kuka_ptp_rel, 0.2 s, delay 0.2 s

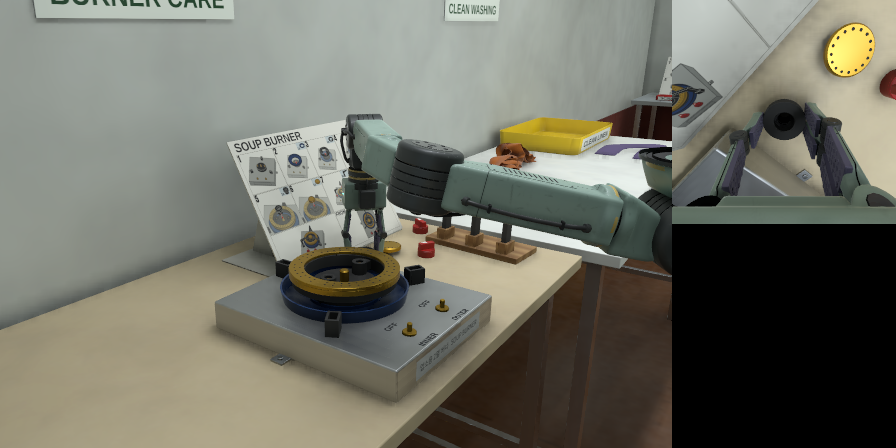R joints -38 102 91 84 78 90 -2, 801 -42 41, 0 0 -100, -69 -72 0, 50. Torso joints 589. Base. Camera 102 916 479, 60 -74 -31, -78 -63 -1

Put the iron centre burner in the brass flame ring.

PTP_REL {A1 -0.85, A2 2.17, A3 -1.85, A4 -0.31, A5 -2.01, A6 2.15, A7 -0.31}
GRIP(41.0)
